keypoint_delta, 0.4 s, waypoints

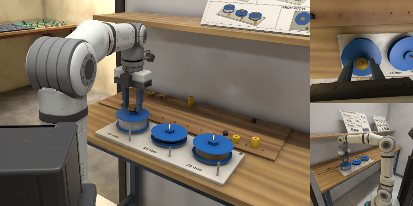R -60 358 838, 0 100 0, 86 0 -52, 40. Base. Camera 438, 1 38 92, 100 -3 0

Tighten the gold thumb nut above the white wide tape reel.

R500500500497499444503499556 B500500500
